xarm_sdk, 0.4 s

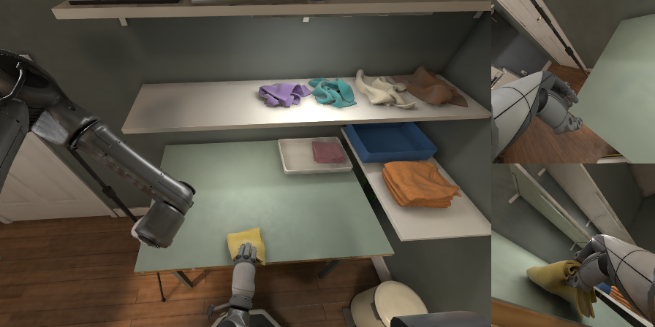R 379 -19 869, 80 -20 -56, 55 -13 83, 6, tips 16 35 136, 26 57 136, 6 58 137, -11 53 132. L 389 235 983, -5 -7 -100, -50 -86 9, 33, tips 15 -26 134, 25 -75 136, 7 -75 135, -11 -75 131. Base. Camera 131 -4 1623, 65 -4 -76, -6 -100 0
right.set_servo_cartesian([378.7, -18.5, 868.7, 124.2, 0.0, 76.1])
right.set_gripper_position(52)
right.move_thumb(15.8, 34.9, 135.6)
right.move_index(25.7, 56.8, 136.4)
right.move_middle(6.2, 58.1, 137.0)
right.move_ring(-11.3, 53.1, 132.0)
left.set_servo_cartesian([389.5, 235.5, 982.6, 175.0, 0.1, -30.0])
left.set_gripper_position(268)
left.move_thumb(14.6, -26.1, 134.0)
left.move_index(24.9, -74.9, 135.6)
left.move_middle(6.8, -75.2, 135.5)
left.move_ring(-11.5, -75.4, 130.9)
base.move(0.0, 0.0, 0.0)

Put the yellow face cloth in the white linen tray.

right.set_servo_cartesian([399.6, -20.5, 909.3, 125.2, -0.1, 76.0])
right.set_gripper_position(0)
right.move_thumb(18.4, 55.6, 129.2)
right.move_index(22.5, 44.1, 131.3)
right.move_middle(6.1, 50.6, 133.6)
right.move_ring(-11.2, 52.0, 131.5)
left.set_servo_cartesian([389.2, 235.6, 982.6, 174.9, 0.0, -29.9])
left.set_gripper_position(272)
left.move_thumb(14.6, -25.8, 134.4)
left.move_middle(6.7, -75.6, 135.5)
base.move(0.1, 0.0, 0.0)
